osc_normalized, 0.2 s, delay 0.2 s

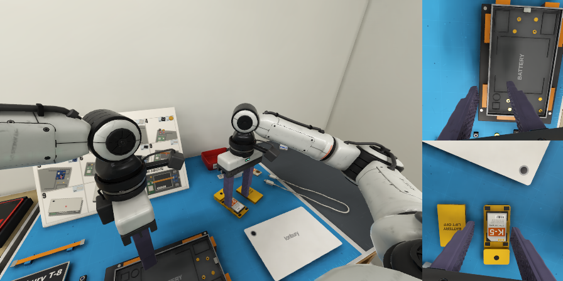R 386 -359 39, 0 1 -100, 6 100 1, 61. L 384 -80 77, 0 0 -100, -100 10 0, 47. Base. Camera 141 -58 429, 69 -56 -45, -63 -78 0

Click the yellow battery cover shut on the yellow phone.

[0.003, -0.027, 0.013, 0.021, -0.011, -0.415, 0.05, 0.000, 0.000, 0.000, 0.000, 0.000, 0.000, 0.26, 0.000, 0.000, 0.000]
